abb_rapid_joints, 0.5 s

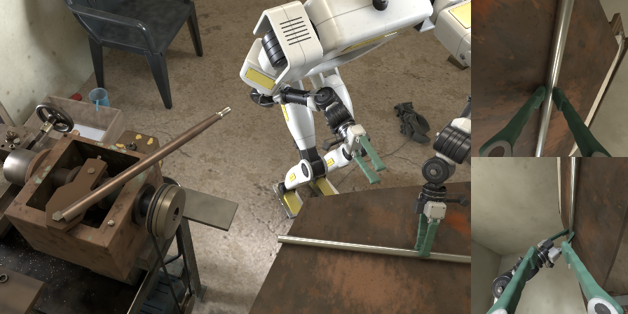R joints 6 -4 -41 139 39 -8 56, 493 -165 920, 99 -11 0, 0 0 -100, 52. L joints 123 -7 -101 64 -50 -20 -146, 734 -151 826, 50 -32 -80, 67 -44 60, 20. Torso joints 319. Camera 1008 -881 2025, -55 26 -80, 44 90 -1
T_ROB_R: MoveAbsJ [6.4,-3.9,-40.6,138.6,39.2,-8.0,56.4], vmax, fine, tool0;
T_ROB_R: g_MoveTo 52.4;
T_ROB_L: MoveAbsJ [123.0,-7.1,-100.7,64.4,-50.3,-19.8,-145.9], vmax, fine, tool0;
T_ROB_L: g_MoveTo 19.9;
Set_torso [318.5];

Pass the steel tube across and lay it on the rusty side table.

T_ROB_L: MoveAbsJ [124.0,-6.2,-100.0,66.8,-51.7,-20.3,-144.5], vmax, fine, tool0;
T_ROB_L: g_MoveTo 34.9;
